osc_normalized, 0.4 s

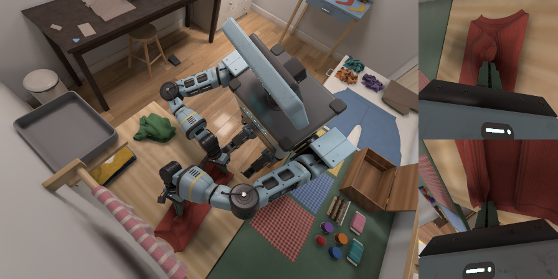R 286 50 785, -24 56 -79, 31 -73 -61, 2. L 583 103 802, 18 64 -74, 33 -75 -57, 3. Base. Camera 639 200 1709, -36 -32 -87, -82 55 14

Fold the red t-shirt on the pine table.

[-0.009, 0.023, 0.010, 0.000, 0.000, 0.000, 0.73, -0.009, 0.022, 0.009, 0.000, 0.000, 0.000, 0.67, 0.000, 0.000, 0.000]
